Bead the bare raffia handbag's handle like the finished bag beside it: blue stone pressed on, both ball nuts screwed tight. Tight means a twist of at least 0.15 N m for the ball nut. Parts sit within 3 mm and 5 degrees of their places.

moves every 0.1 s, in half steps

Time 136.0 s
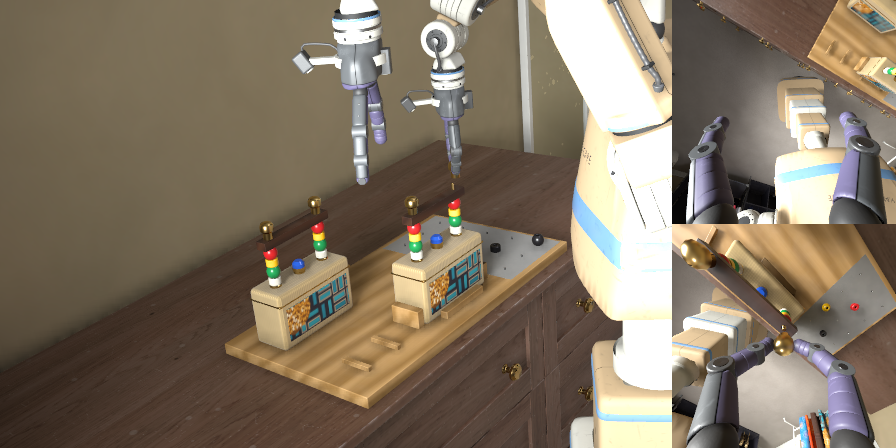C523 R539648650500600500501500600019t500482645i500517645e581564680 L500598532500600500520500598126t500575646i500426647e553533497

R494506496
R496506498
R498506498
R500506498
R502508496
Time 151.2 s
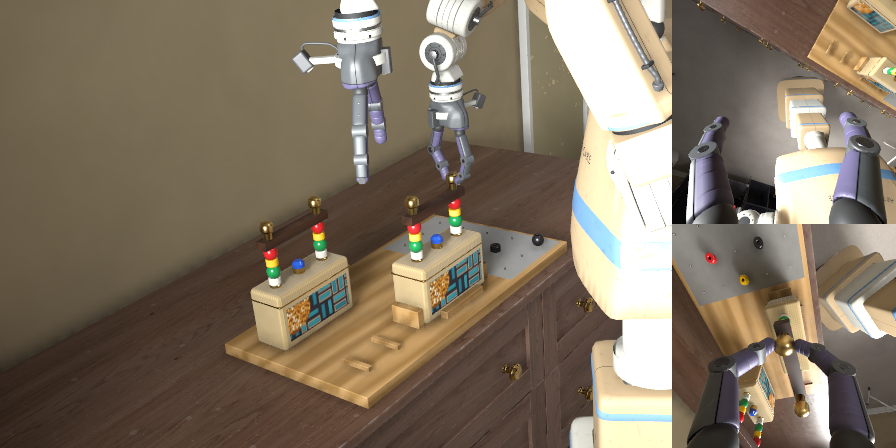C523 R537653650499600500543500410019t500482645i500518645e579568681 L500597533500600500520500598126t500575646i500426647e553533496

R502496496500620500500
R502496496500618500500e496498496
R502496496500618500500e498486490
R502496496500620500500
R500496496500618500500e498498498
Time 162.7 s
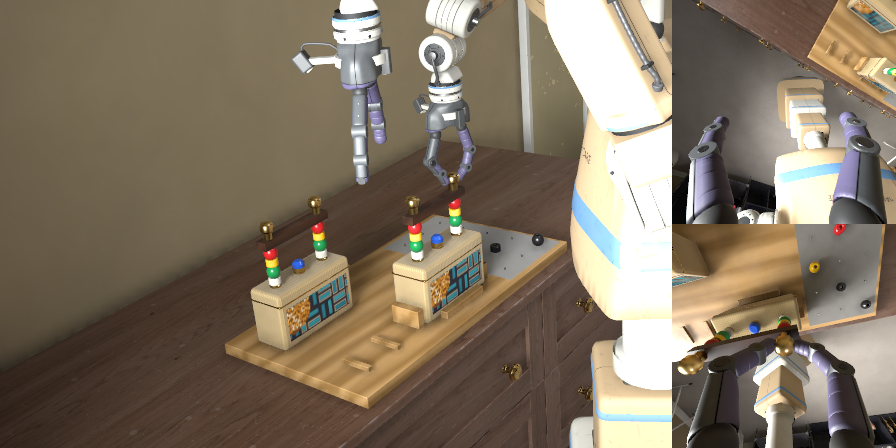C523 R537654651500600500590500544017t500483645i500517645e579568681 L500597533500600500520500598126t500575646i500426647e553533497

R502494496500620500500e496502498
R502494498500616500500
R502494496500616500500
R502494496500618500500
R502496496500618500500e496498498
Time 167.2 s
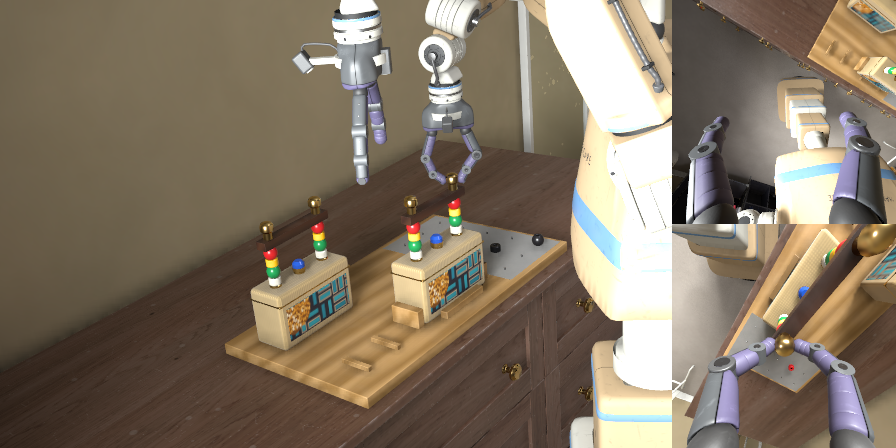C523 R537654650500600500401500515017t500483645i500517645e578569681 L500598532500600500520500598126t500575646i500426647e553533497

hold
hold
R502496498500504500500
R502496498500518500500
R500496498500530500500
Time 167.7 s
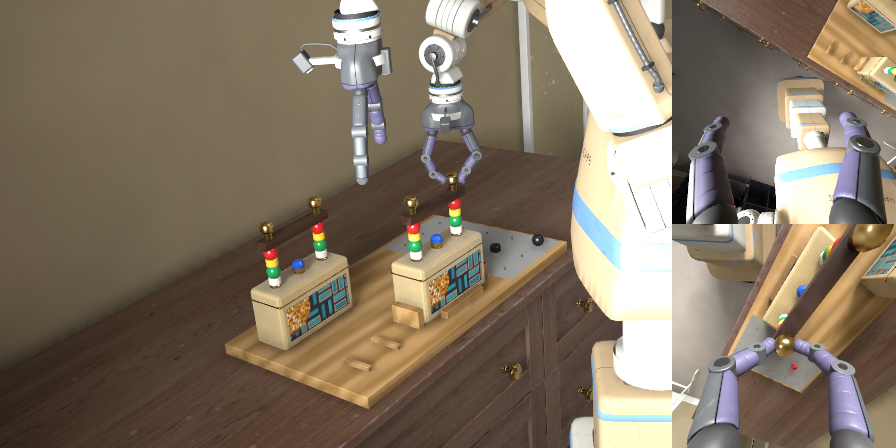C523 R538654650500600500402500521017t500483645i500517645e578569681 L500598532500600500520500598126t500575646i500426647e553533497

R500496498500522500500
R502496496500488500500
hold
hold
hold
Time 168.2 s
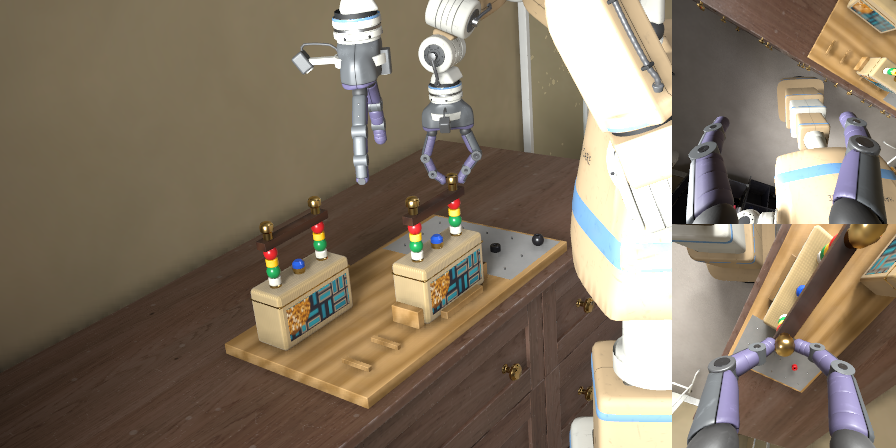C523 R537654650500600500402500521017t500484645i500517645e578569682 L500598533500600500520500598126t500575646i500426647e553533497

hold
R502496498
hold
hold
hold
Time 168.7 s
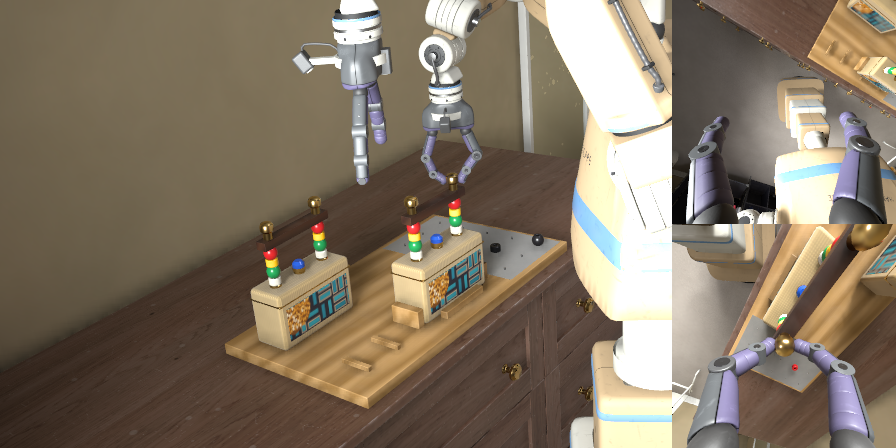C523 R538654650500600500402500521017t500483645i500517645e578569682 L500598532500600500520500598126t500575646i500426647e553533497

hold
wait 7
Rt500533480i500453466
R502494498t500515494i500477490
R502484498t500499500i500500501
R502468496t500497500i500502500
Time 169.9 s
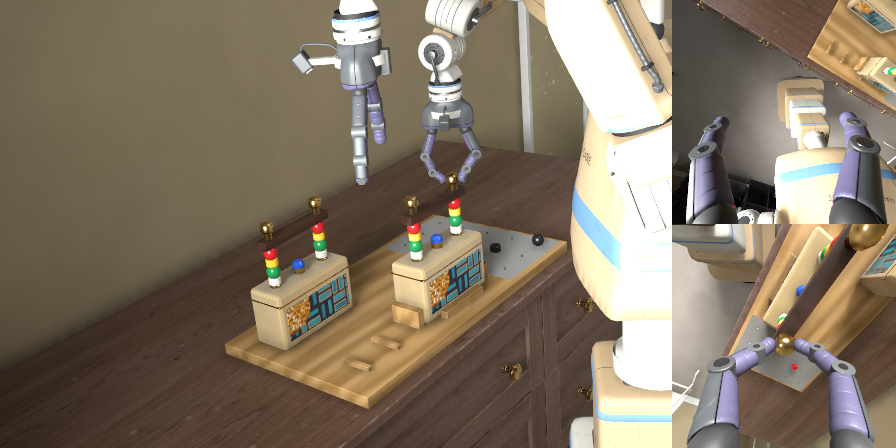C523 R537652650500600500402500521021t500481645i500519647e579569682 L500598533500600500520500598126t500575646i500426647e553534497

R506448494t500496499i500504499e514462484
R510436490t500487500i500514500e520452480
R518430482t500487501e524454480
R526432476e528452478
R534438468t500496501e530456478
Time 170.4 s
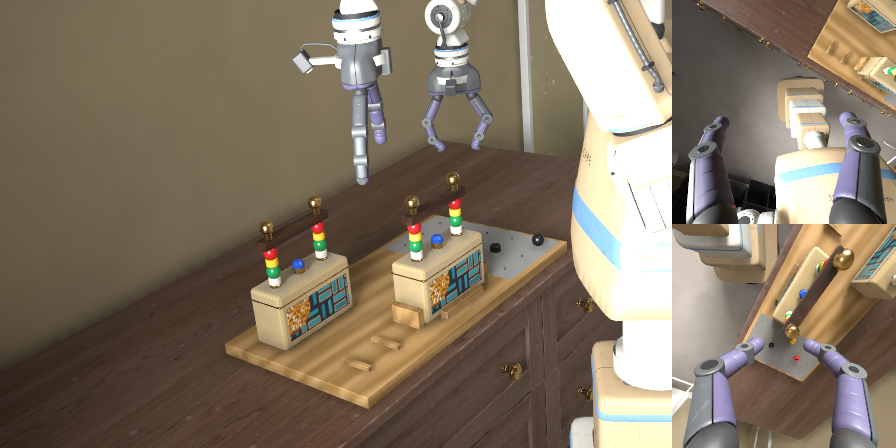C523 R541637647500600500402500521046t500468646i500531646e586557677 L500598532500600500520500598126t500575646i500426647e553533497

R538448464i500502500
R536464466t500499500
R530478472
R518488484
hold
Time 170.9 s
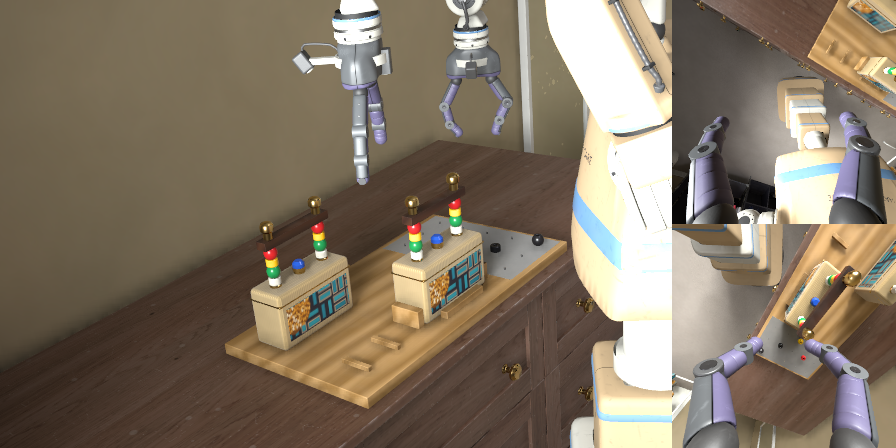C523 R549629641500600500402500521049t500467646i500532646e591552675 L500598532500600500520500598126t500575646i500426647e553534497

R502498496
hold
hold
hold
hold
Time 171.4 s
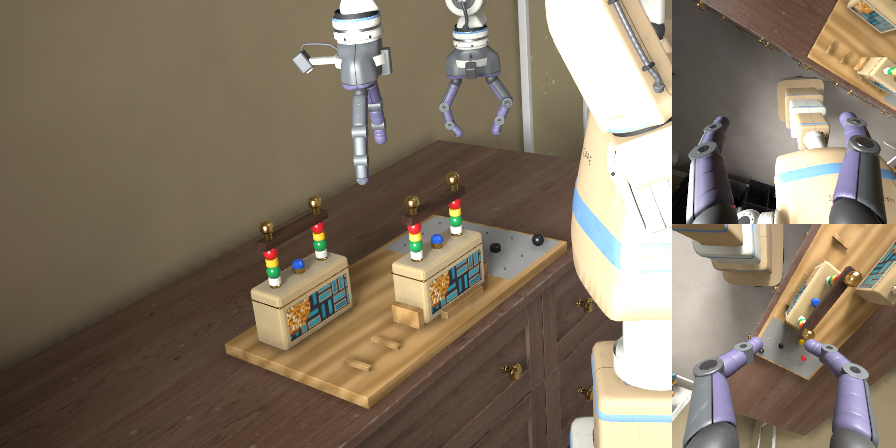C523 R549629640500600500402500521049t500467646i500532646e591552675 L500598532500600500520500598126t500575646i500426647e553534497

hold
hold
hold
hold
hold
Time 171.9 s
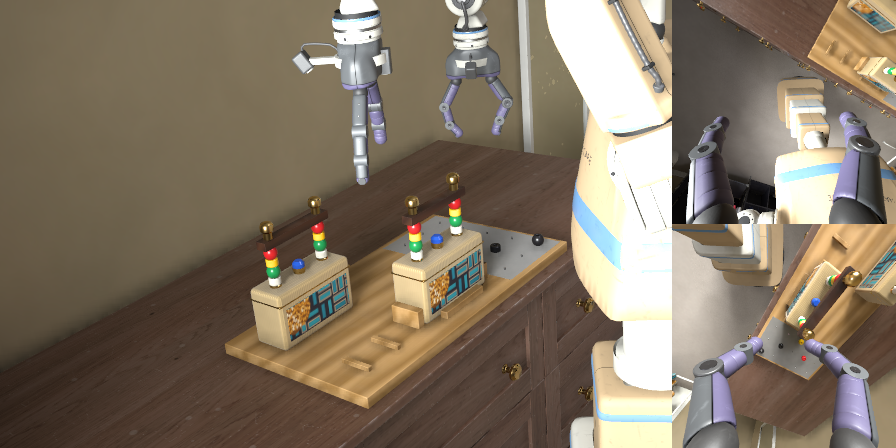C523 R549629640500600500402500521049t500467646i500532646e591552675 L500598532500600500520500598126t500575646i500426647e553534497

done
